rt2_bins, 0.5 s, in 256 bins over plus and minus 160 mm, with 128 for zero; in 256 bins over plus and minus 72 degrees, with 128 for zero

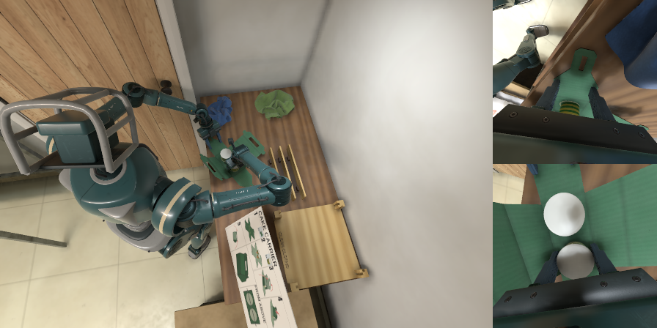R 412 -181 32, 8 23 -97, 94 -35 0, 59. L 465 -29 17, -17 -40 -90, 93 -38 -1, 55. Base. Camera -24 -460 1179, 37 18 -91, 51 -86 4

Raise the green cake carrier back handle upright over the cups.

0 128 128 128 128 128 128 81 128 128 128 128 128 128 126 128 128 128
